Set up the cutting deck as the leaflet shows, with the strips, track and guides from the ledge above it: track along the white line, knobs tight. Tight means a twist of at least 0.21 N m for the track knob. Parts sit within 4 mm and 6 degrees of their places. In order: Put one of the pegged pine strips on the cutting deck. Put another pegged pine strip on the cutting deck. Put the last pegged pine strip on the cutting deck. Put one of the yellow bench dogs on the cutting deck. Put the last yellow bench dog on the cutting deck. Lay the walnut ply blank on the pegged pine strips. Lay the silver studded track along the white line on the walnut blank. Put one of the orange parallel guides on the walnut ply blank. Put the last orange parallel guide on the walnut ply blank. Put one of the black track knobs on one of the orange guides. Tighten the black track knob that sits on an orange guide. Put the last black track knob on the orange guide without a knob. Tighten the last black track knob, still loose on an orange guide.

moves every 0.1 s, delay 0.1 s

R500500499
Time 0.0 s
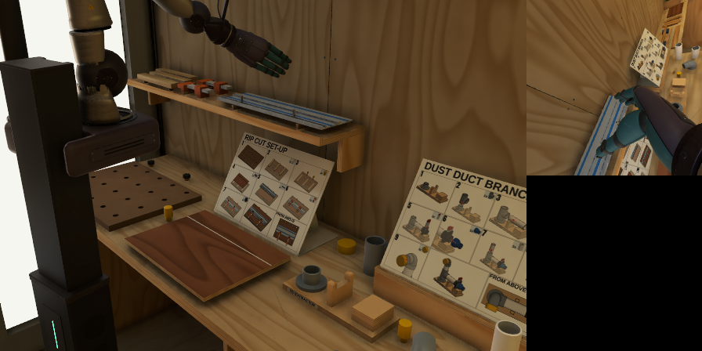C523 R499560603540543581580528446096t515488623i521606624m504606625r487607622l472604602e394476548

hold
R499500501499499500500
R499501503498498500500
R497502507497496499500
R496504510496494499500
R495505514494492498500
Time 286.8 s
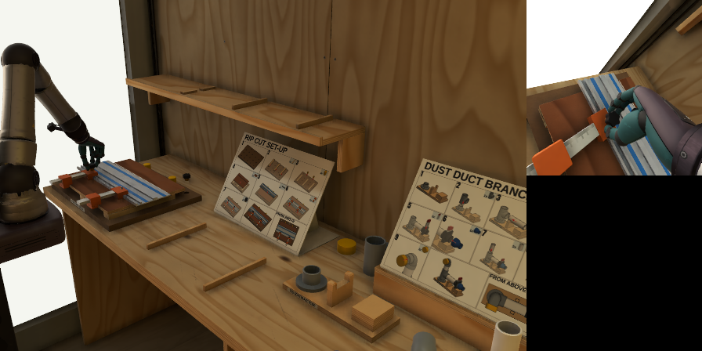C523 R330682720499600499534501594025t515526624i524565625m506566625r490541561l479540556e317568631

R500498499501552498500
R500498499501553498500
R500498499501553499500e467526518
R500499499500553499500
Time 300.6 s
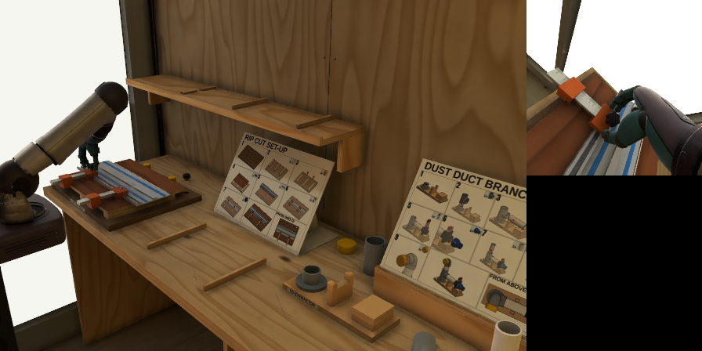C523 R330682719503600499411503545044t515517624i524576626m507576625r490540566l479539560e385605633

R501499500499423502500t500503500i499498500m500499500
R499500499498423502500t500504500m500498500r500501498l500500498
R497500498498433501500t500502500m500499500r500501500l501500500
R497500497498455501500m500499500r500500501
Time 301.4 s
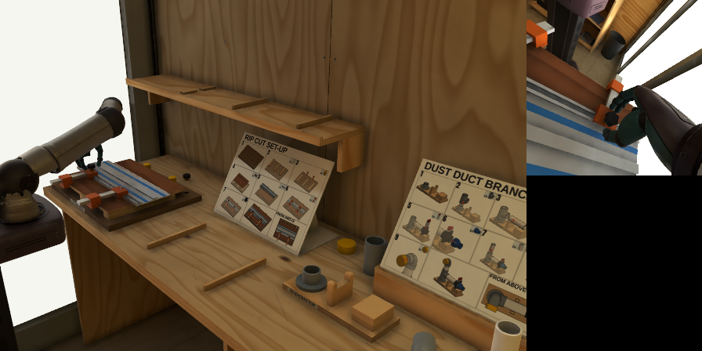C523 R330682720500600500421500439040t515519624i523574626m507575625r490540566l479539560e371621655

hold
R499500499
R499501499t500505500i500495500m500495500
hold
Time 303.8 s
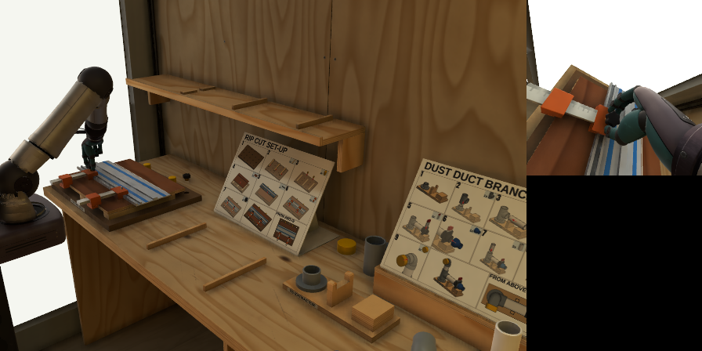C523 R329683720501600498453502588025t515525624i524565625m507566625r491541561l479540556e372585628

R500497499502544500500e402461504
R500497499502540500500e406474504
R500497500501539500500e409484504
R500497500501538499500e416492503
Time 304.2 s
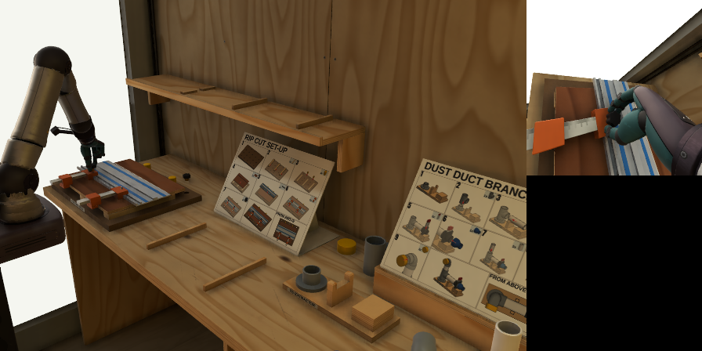C523 R329684720500600499499501600025t515526624i524565626m507567625r491541561l479540556e343570630

R500497500500540499500
R500497500500544498500e427505503
R499497500500548498500m499497499
R499497500501551498500
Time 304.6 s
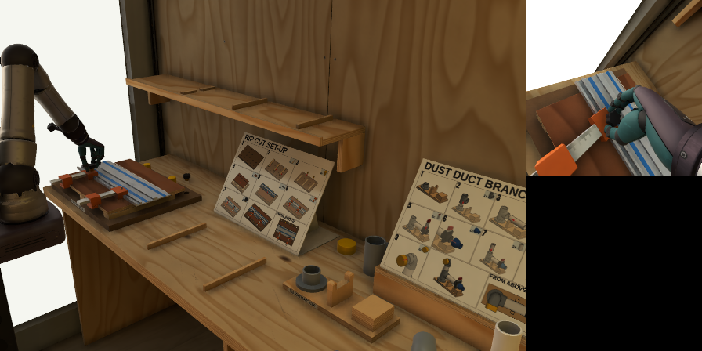C523 R330683720499600499542502591025t515526624i524566626m507567625r491541561l479540556e318568631

R499498499501552498500
R499498499500553498500
R499498499500553498500
R499499499499553499500
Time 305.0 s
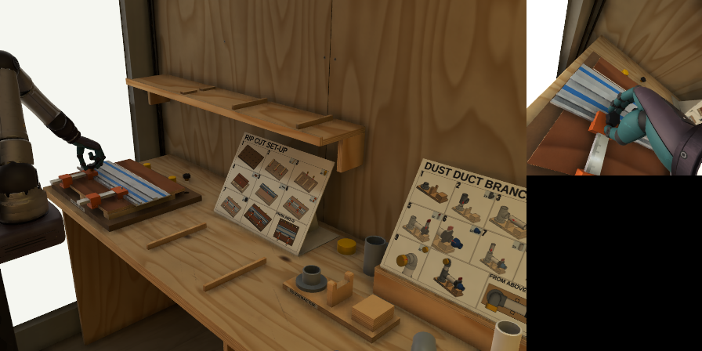C523 R330683720499600500588500548025t515525624i524565626m506566625r491541561l479540556e300575636

R499499499499553499500
R499499499499553499500
R498499499499553499500e495535533
R498499499499553500500
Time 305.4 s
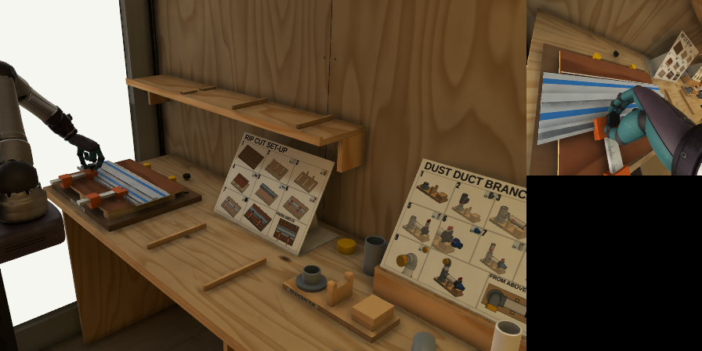C523 R330683720500600501600500499025t515525624i524565626m506566625r491541561l479540556e296582642

R498500499499552500500
R499500498499552500500
R498500498499545500500
R498500498499530500500
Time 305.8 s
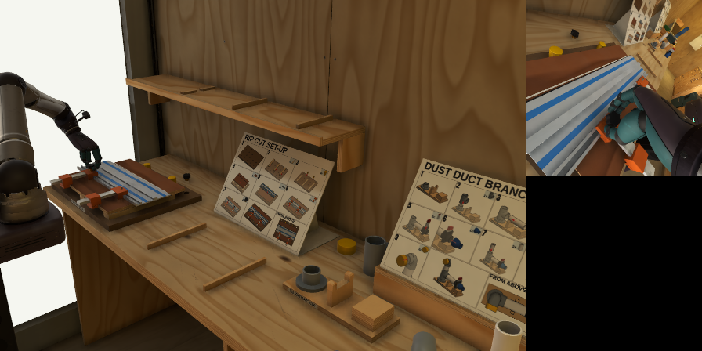C523 R330683720501600500580499440025t516526624i524565626m506567625r491541561l479540556e298595654

hold
hold
hold
hold
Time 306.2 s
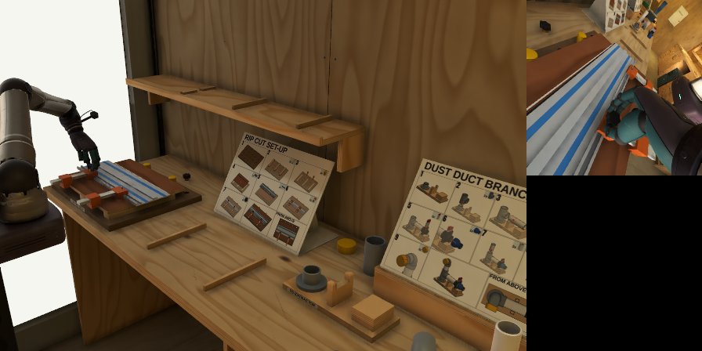C523 R330683720501600500571499430025t516526624i524566626m506567625r491541561l479540556e299598656

Rt500502500
Rt500501500i500499500m500499500
Rt500499500i500501500m500501500
Rt500497500i500503500m500503500
Rt500497500i500503500m500503500
Rt500498500
R500499499500497500500t500497500i500505500m500503500
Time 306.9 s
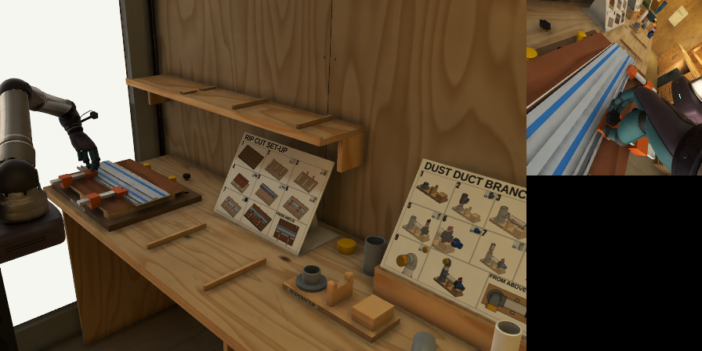C523 R329683720501600499572499430031t516524624i524569626m506571625r491541561l479540556e299598656

R499499499500480500500t499494500i499507500m500506500r500500502l500500502
R497499500500458500500l500499502
R496498498500440501500l500499503
R496498497500430500500r499500502
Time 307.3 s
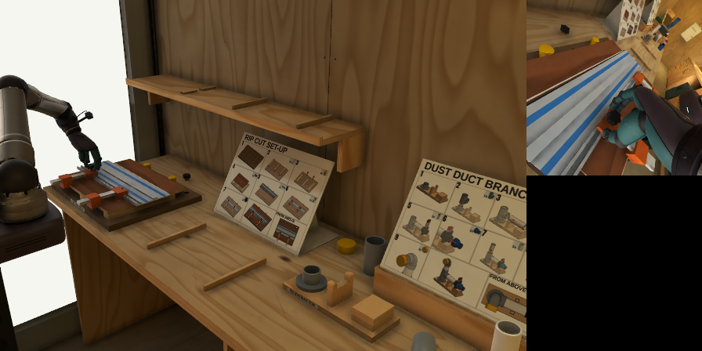C523 R329683721501600500586499450042t515518624i524576626m506576625r491541563l479540558e298595654

R498498496500427500500
R498499496500425500500r500500502l500500501
R499499496500425500500
R499499495500425500500r500499501
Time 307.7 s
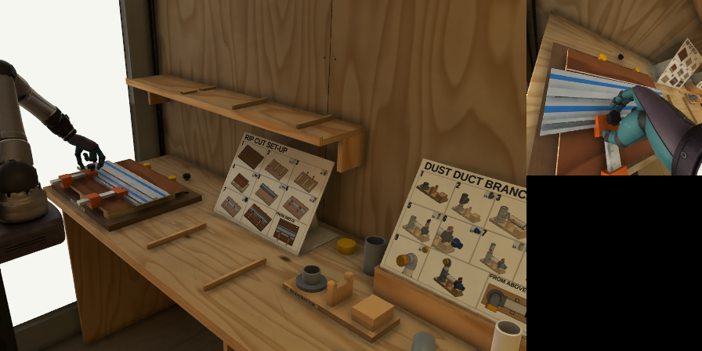C523 R329683720500600499594500534044t515518624i523576626m506576625r490541565l479539560e298577638

R499499495501429500500
R499499495501433500500
R500499496501440501500
R501498497501449500500e568489494
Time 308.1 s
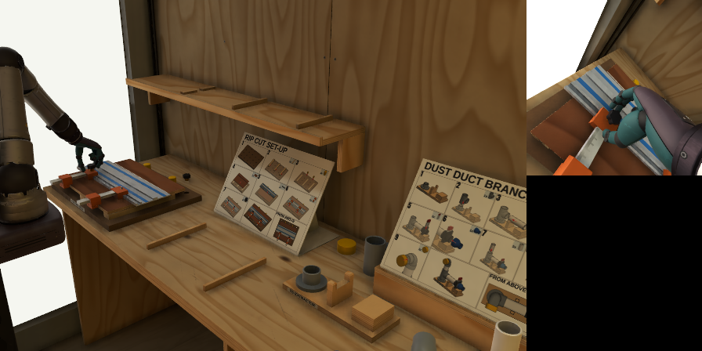C523 R329683719501600499553501585044t515518624i523576626m506576625r490540566l479539560e307571632

R502497498501457500500
R501497499501462500500e577501496
R502497499501464501500e585509496
R502497500501463501500
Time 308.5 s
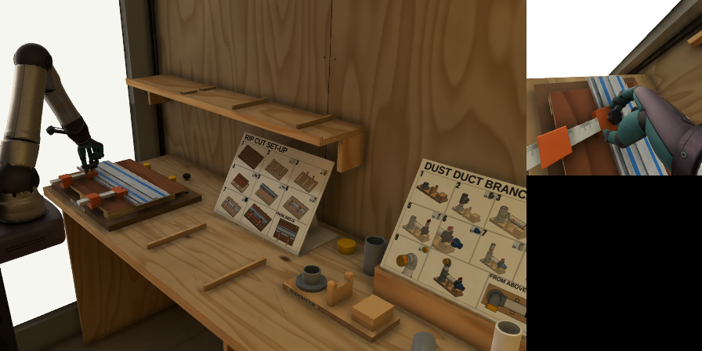C523 R329684719502600498503502600044t515518624i523576626m506576625r490540566l479539560e335568630

R503496500501462501500e594527494
R503496500501461501500e591536494
R503496501501456502500e593551495
R502496501500446502500e597573499
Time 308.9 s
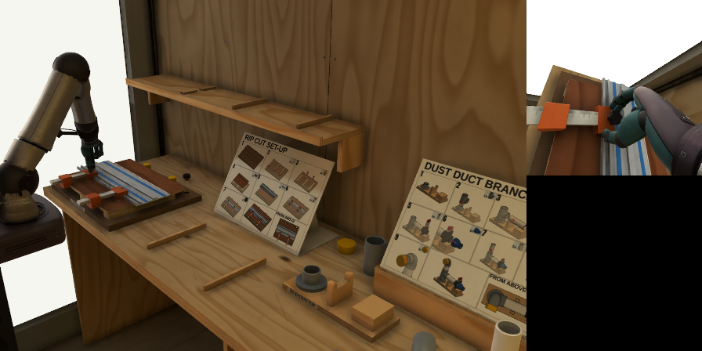C523 R329684719502600498467502594044t515518624i523576626m506576625r490540566l479539560e356574628

R503495502501436502500e588589507
R505495502501430502500e566594519
R505496502501427502500t500502500i500497500m500499500
R502498501500426502500t500504500m500498500r500501498l500500498
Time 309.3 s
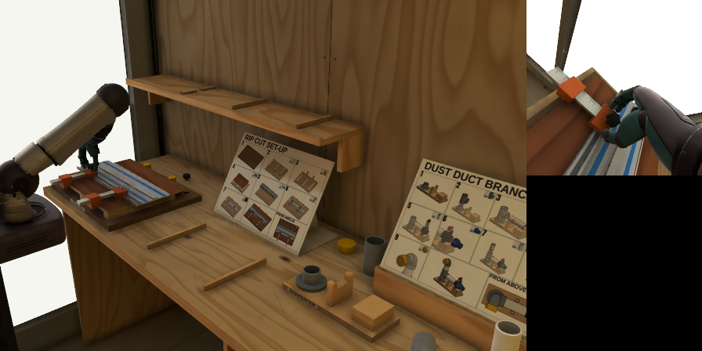C523 R329683719503600499416502553044t515518624i523576626m506576625r490540566l479539560e383597630

R499499500499436502500t500502500i500498499m500499500r500501500l501500500
R498500498499457502500m500499500r500500501
R499500498499477501500t500499500l500500501
Ri500501500
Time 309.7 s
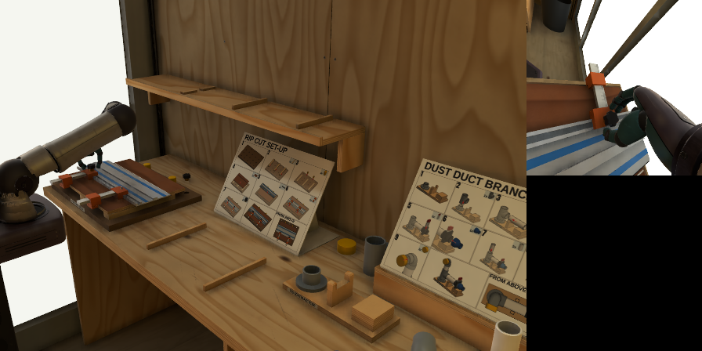C523 R329683720501600500400501493039t515520624i523574625m506575625r490540566l479539559e384616642

hold
hold
hold
R500498498
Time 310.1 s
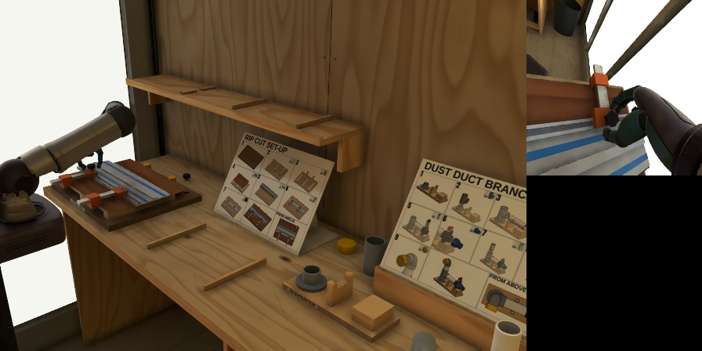C523 R329683720501600500401501488040t515519624i523574625m506575625r490540566l478539560e382617644

R501498498499500500500t500505500i500496500m500495500
hold
Ri500496500m500495500
R500499498t500504500i500496500m500495500
Rt500504500i500496500m500495500
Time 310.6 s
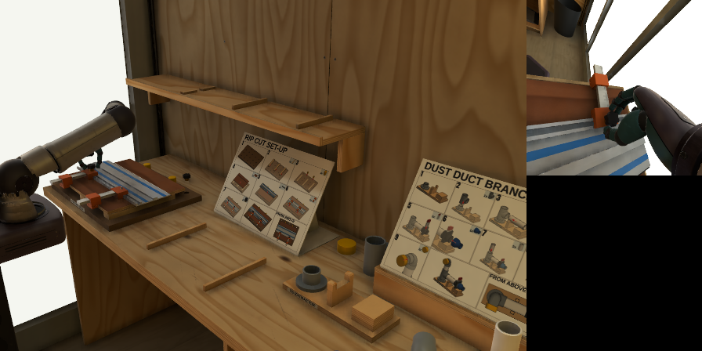C523 R330683720501600499401500488031t515524624i523571625m506570625r490540566l478539560e382617644

Ri500496500m500495500
Rt500499500i500496500m501500500
Ri500496501
R500499499500503500500t500503499i500501500m500498499
R500499499500516500500t500505499i500500499m500496499r500500498l501500498
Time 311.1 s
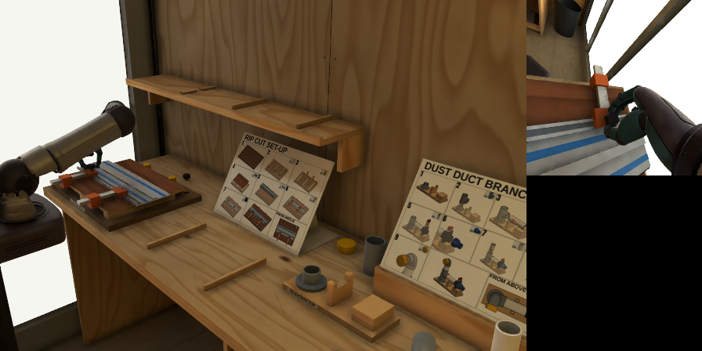C523 R329683720501600499401500488027t515524625i524566626m507567626r490540566l478539560e382617644

R501499499500531500500i500499499r500500497
R501499499501543500500l501500497
R501499499501549500500r500501498e512466466
R501499499501551500500r500501498
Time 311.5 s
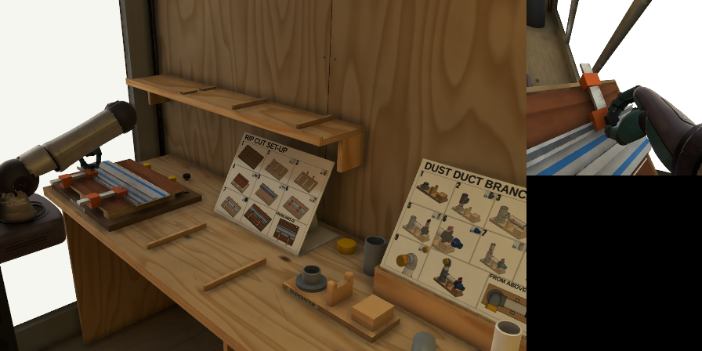C523 R330683720501600499402501519025t514526624i524566625m507566625r490540564l479539557e385613639

R501499499501552500500
R500499499501552500500
R500499498501552500500
R499500498501552500500
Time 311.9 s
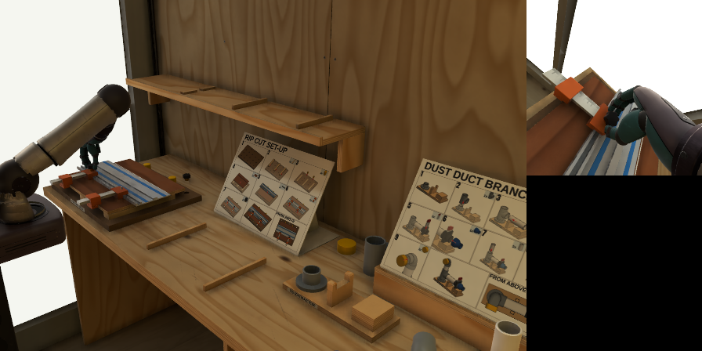C523 R330683720501600498432502574025t514526624i524566625m507565625r490541562l479539556e380592628

R499499498501549500500t503504500l500501499
R500498498501536500500
hold
R501497499501509500500
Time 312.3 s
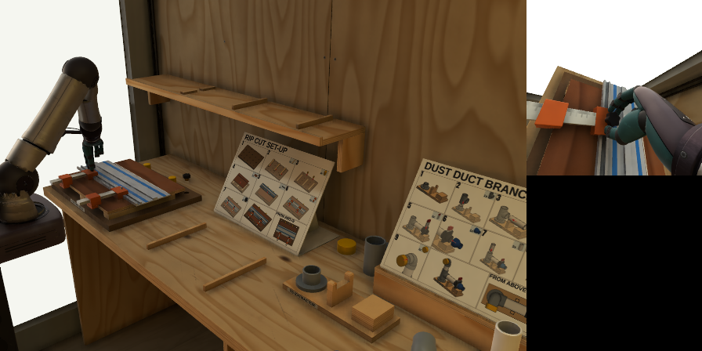C523 R329683720500600499468501595026t515525625i524566625m507566626r490541562l479540556e362577628

hold
hold
hold
Rt500504499m500498499
